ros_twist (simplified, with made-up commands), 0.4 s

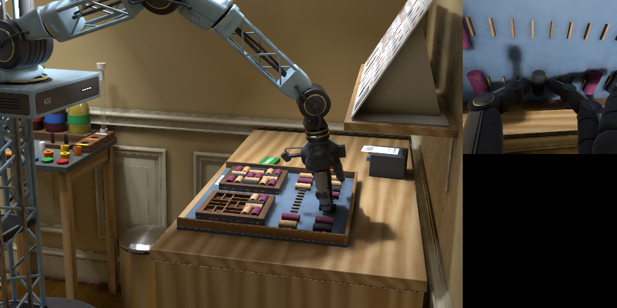R 926 83 38, 17 10 -98, -8 99 9, 27, tips 0 -26 176, 30 122 160, 0 24 178, -30 125 157. Camera 1169 -1505 616, -30 92 -27, 95 31 1

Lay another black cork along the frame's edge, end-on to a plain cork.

twist: {linear: {x: -0.001, y: -0.001, z: -0.005}, angular: {x: 0.00, y: 0.00, z: 0.00}}
gripper: {position: 0.014}
thumb: {thumb_x: 0.000, thumb_y: 0.016, thumb_z: 0.000}
index: {index_x: 0.000, index_y: 0.000, index_z: 0.000}
middle: {middle_x: 0.000, middle_y: -0.014, middle_z: 0.000}
ring: {ring_x: 0.000, ring_y: 0.000, ring_z: 0.000}
